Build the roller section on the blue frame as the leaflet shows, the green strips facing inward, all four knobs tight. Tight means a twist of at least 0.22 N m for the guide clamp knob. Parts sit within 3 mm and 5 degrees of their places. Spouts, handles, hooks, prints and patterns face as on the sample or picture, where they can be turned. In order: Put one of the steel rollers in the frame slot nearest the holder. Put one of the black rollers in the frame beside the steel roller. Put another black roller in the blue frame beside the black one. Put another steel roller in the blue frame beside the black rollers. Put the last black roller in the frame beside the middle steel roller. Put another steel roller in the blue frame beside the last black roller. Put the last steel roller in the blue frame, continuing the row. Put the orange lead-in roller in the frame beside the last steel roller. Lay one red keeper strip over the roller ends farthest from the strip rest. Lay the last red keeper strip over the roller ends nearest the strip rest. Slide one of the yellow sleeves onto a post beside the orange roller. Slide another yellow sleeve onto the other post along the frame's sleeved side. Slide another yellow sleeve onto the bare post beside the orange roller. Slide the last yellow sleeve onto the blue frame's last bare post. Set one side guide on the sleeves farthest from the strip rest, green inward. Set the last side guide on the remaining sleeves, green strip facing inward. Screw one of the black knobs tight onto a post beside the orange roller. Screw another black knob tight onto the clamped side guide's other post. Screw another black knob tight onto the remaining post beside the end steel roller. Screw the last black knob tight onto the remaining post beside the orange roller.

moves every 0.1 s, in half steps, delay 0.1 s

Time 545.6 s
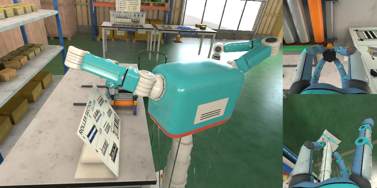C529 R640630563500600500534500406032t500477623i592500612m500523623r406500611e699561525 L463652508501600500574499433036t500525623i525500623m500475624r475500623e435569448

L500498497499390499500i501500500m500498500r499500500
L501498499499390499500t500501500i501500500e501494501
L501498499500388500500i501500500r499500500
L500496500500388500500i501500500
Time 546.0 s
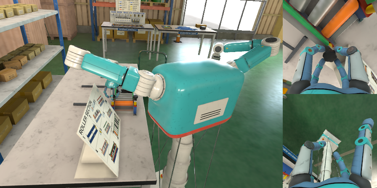C529 R640630563500600500534500406032t500477623i592500612m500523623r406500611e699561525 L463652508501600500598499517038t500525623i526500623m500474623r474500623e435568449

L500496500500390500500t500501500
L500498500500390500500e503492503
L501498499499390499500
L501496499499388499500
